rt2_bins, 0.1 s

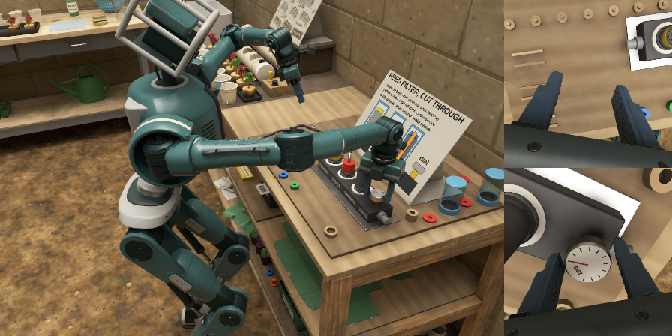R 603 -113 93, 0 -2 -100, 84 -54 1, 51. L 406 272 235, 34 0 -94, 0 -100 0, 51. Base. Camera 306 -1074 834, -5 83 -55, 100 3 -4

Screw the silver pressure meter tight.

0 128 128 128 128 128 128 176 128 128 128 128 128 128 137 128 128 128
